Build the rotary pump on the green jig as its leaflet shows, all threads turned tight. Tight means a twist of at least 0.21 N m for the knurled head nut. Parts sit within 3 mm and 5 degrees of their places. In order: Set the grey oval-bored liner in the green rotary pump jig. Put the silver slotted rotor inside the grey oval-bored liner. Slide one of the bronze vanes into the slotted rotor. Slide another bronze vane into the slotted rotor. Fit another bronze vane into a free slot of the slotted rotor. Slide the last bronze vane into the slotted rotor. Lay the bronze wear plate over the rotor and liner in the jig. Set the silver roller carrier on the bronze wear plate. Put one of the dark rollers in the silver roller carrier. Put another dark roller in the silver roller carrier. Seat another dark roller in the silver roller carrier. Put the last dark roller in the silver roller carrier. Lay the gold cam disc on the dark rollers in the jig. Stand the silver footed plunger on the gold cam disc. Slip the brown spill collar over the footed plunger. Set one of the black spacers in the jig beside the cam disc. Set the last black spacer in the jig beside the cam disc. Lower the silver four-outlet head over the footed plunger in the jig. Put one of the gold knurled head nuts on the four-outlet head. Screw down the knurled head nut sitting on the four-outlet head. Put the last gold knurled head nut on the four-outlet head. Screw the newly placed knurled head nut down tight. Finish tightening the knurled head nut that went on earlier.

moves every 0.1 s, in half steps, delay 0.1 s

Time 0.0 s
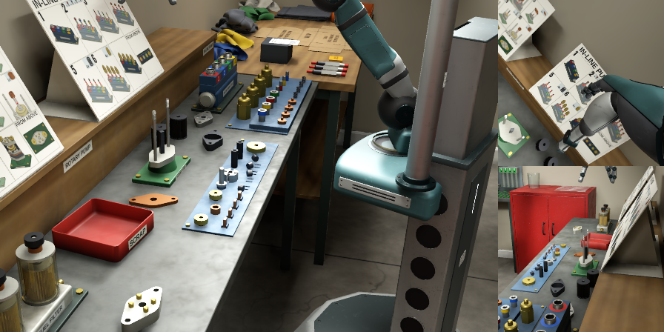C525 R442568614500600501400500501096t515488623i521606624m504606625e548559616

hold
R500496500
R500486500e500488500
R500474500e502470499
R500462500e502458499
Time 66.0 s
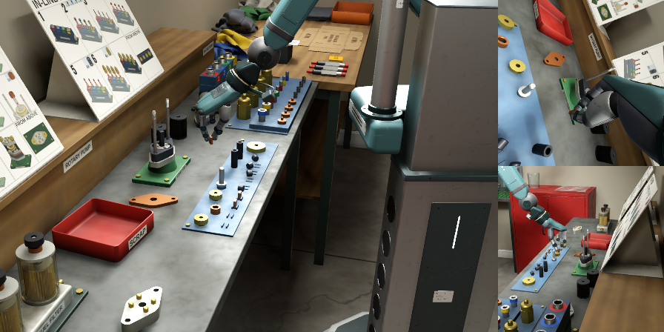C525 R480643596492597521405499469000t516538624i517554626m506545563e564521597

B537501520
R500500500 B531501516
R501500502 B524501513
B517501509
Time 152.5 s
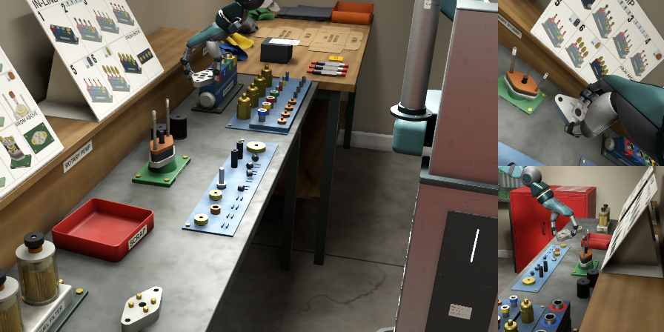C525 R472616624500600499404501529048t516514625i521577625m504577625e581531600

B435501491
B441500494
B448500496
B455500495
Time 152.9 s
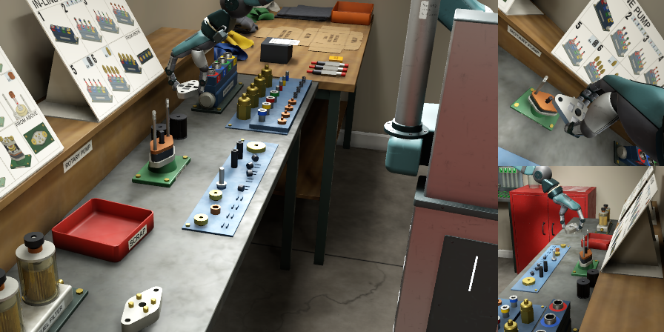C525 R465616602500600500405501531048t516514625i521577625m504577625e573531575

Rt501527494 B463500495
B473500497
B483500498
hold
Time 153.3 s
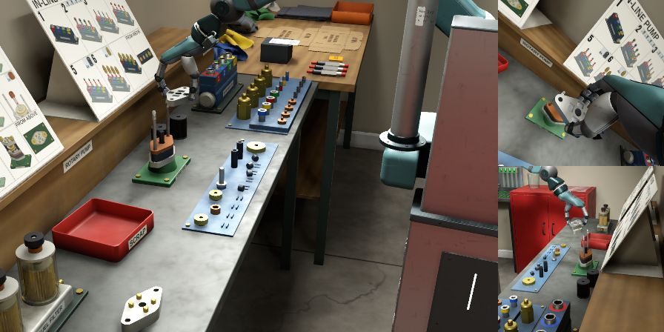C525 R461616590500600500405501532048t516514624i521577625m504577625e568531560

hold
hold
R486492508 B499500500
R469490515502498499500
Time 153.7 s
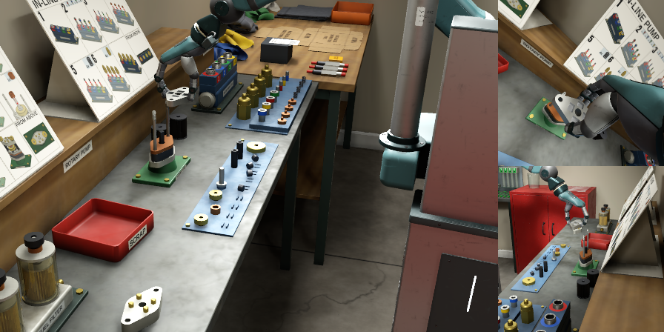C525 R461616591500600499405501532048t516514624i521577625m504577625e568531559

R455496525
R452504528502498499500
R466516520
R484522509500500500500
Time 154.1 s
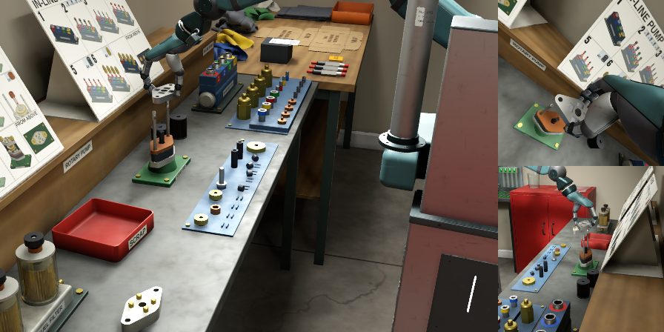C525 R452616595501600501405501531048t516514624i521577625m504577625e562539561

R496516501
hold
R502498499
hold
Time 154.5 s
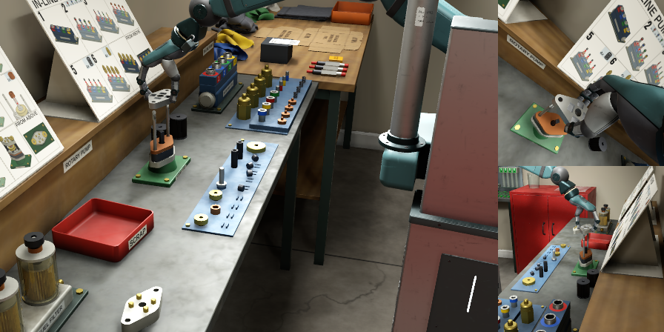C525 R451619596502600501405501531048t516514624i521577625m504577625e559543562

hold
hold
hold
R502496501
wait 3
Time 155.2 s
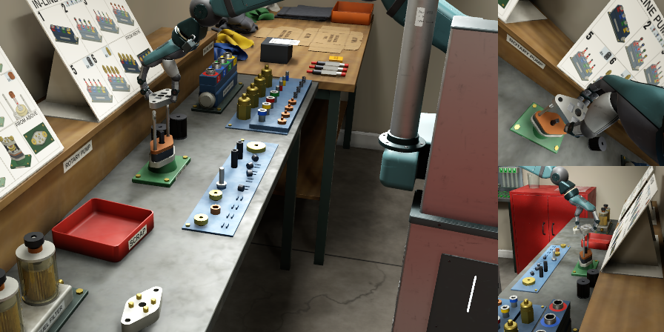C525 R451619596501600501405501531048t516514624i521577625m504577625e559543562

R501502498
R501506498
R499508498
R500506500
R502504499
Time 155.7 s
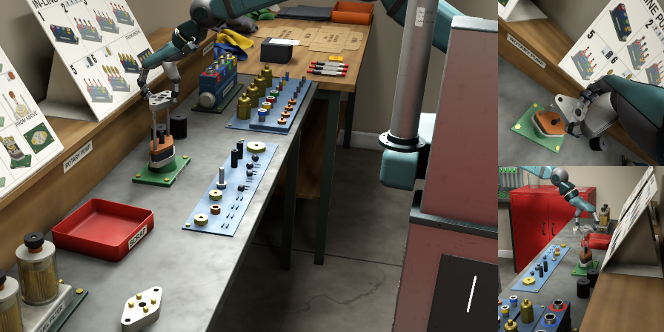C525 R451621596501600501405501531048t516514624i521577625m504577625e559543562

R502504499
R502506499
R502506499
hold
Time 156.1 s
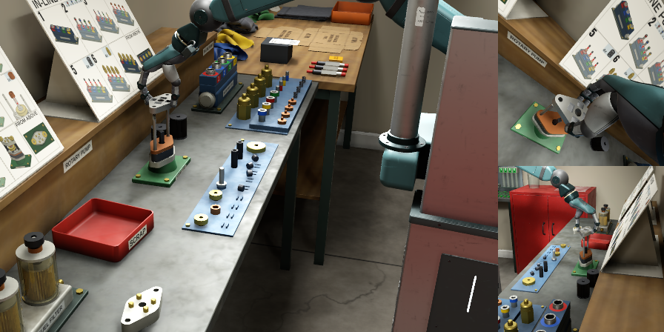C525 R451623596501600501405501531048t516514624i521577625m504577625e559544562

hold
R500496500
hold
R500500500
R502514499
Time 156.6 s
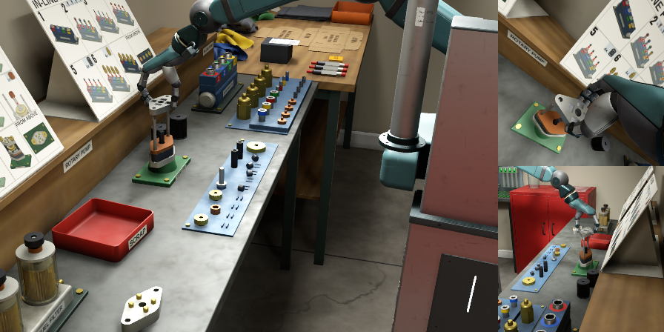C525 R451623596501600501405501531048t516514624i521577625m504577625e559544562

R502532499
R500554500
R500566500
R502568499
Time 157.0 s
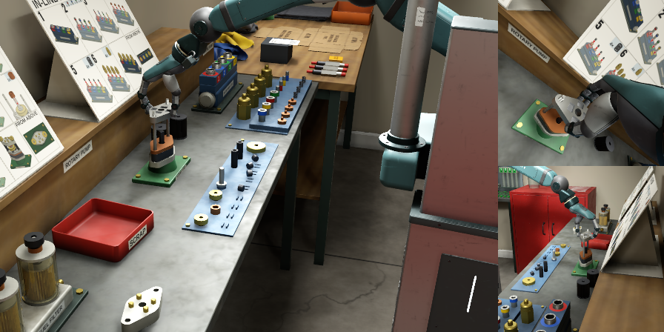C525 R451630596501600501405501531048t516514624i521577625m504577625e557547563

R502560499
R502546499
R502532499
R500514500
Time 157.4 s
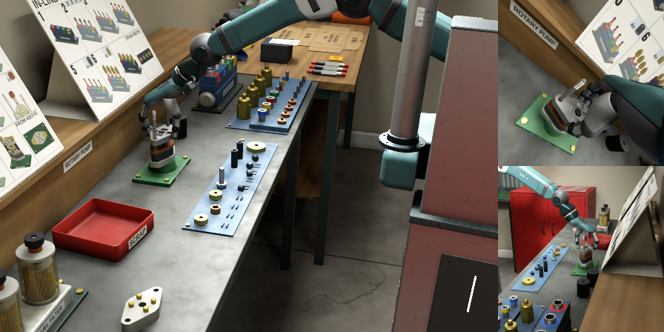C525 R451643595502600501405501531048t516514624i521577625m504577625e554552564

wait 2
R502496499
R502498499t500521496i498486497m501493498
Rt500507499i499495499m500498499
Rt500499500i500501500m500501500
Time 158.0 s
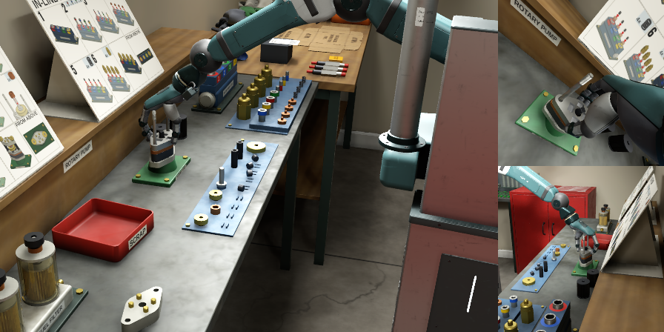C525 R451646595501600501405501531048t515514624i521577625m504577625e554554564

Rt500497500i501503500m500503500
Rt500496500i501505500m500505500
Rt500492500i500510500m500510500
Rt500494500i500507500m500507500
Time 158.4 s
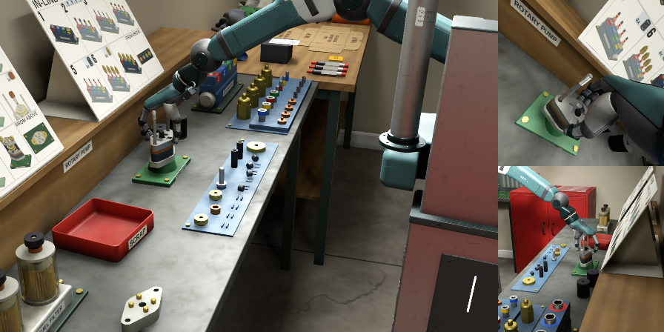C525 R451645595501600501405501531057t515510624i522581625m504582625e554553564

Rt500498500
hold
R500490500
R500478500t500501500
R502468499
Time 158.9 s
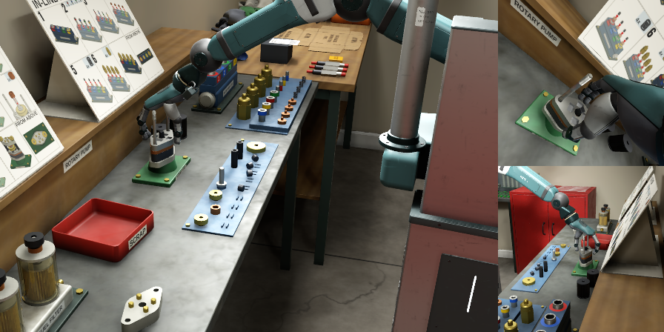C525 R451645595501600501405501531066t515506624i522587625m504587625e554553564

R502470499
R500480500
hold
hold
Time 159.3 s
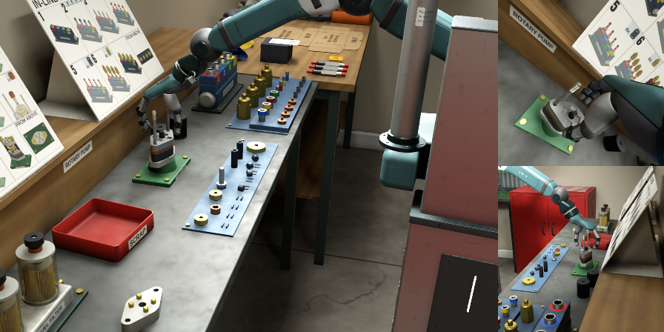C525 R451639595501600501405501531066t515507624i522587625m504587625e555550563

hold
Ri499501500m500499500
Rt500496501i498505501m500487496
Rt500489500i496512500m501466480
Rt500484499i495515499m502462462
Rt500486498i496512498m502473460
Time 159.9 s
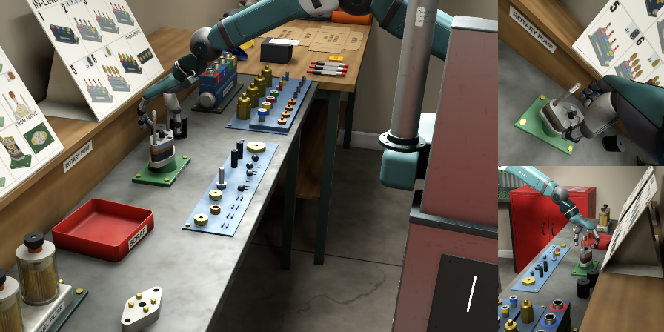C525 R451639595501600501405501531065t515502625i519594626m504570619e555550563

hold
hold
Rm500499494
Rm500500495
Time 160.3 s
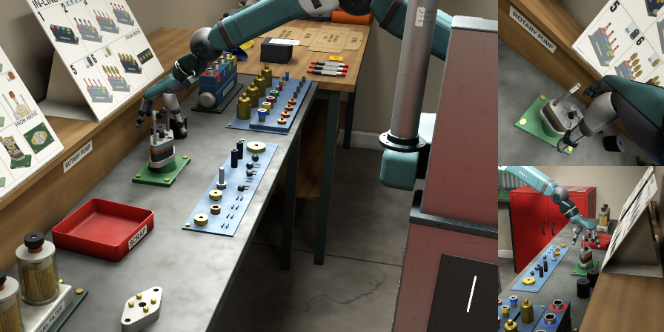C525 R451639595501600501405501531071t515488623i515605624m506543579e555550563

R504490499t500511501i500488501
R510476499500502500500i500487501
R526464497498504501500t500514500i500487500
R550462494496506501500t500512500i500489500
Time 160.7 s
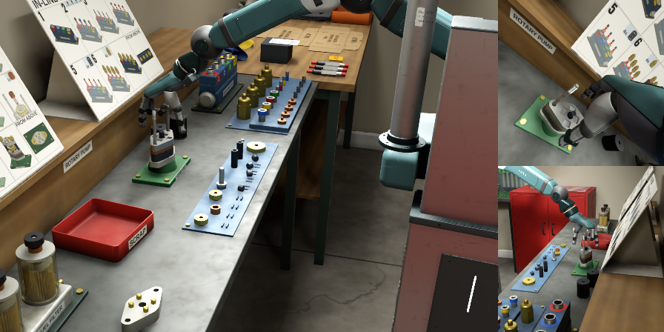C525 R452637595501600500405501531057t515497624i515594626m506543574e556549563

R574472491497510503500t500513500i500487500
R590486489495512504500t500514500i500488500
R601500488494514502500t500512500i500488500
R603512489492516502500t500510500i500488500
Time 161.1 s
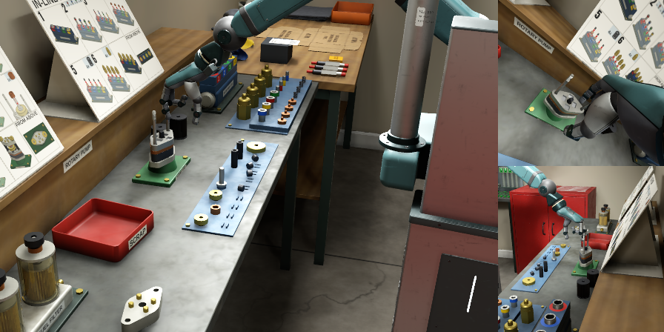C525 R466631594499600498407500538034t515512624i515579625m506543574e566534561

R602522494493518504500t500509500i500495500
R598530495493518504500t500508500i500495500
R596536500491520505500t500504499i500492498m500500499
R593544507489526505500t500502500i500497500m500501500
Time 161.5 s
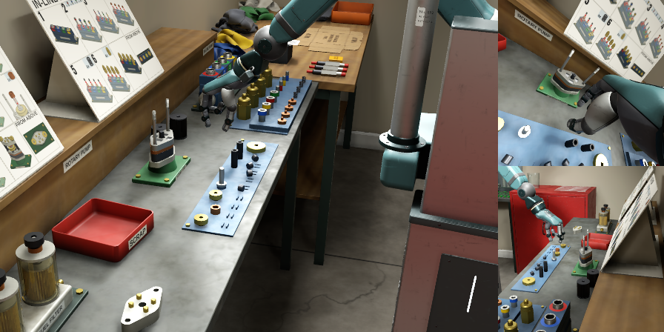C525 R487635592495600493413499549017t515524624i516570626m506543574e576524560

R582552518488528508500t500507499i500493499m500500499
R565558529488530508500t501516496i502486496m500500497
R541562536490528507500t500502500i500498500m500500501
R521558538491522507500t500494502i499508502
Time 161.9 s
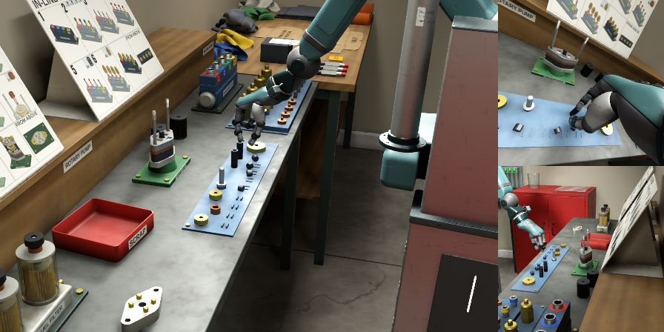C525 R503646595487598486424499565004t516533623i516559624m506543573e579523563

R507550533495516504500t499491502
R502540522497510503500
R501526512
hold
